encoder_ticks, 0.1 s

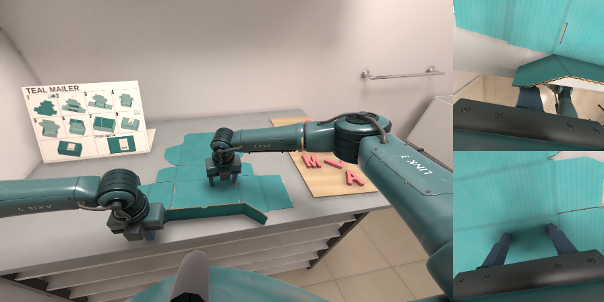R joints 82 19 -104 81 -103 69 -114, 517 -61 856, 15 0 -99, 1 -100 0, 70. L joints 83 46 -106 124 -107 75 -102, 346 160 878, 2 0 -100, -5 -100 0, 0. Torso joints 424. Base. Head -9 41. Camera 111 -12 1360, 74 -11 -66, -15 -99 0
2980,2263,867,2973,873,2833,751,70,2996,2575,838,3456,831,2905,883,0,424,0,0,2048,1950,2517

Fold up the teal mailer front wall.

2969,2262,861,2966,870,2823,743,70,2994,2571,844,3372,869,2895,798,0,423,0,0,2048,1950,2517
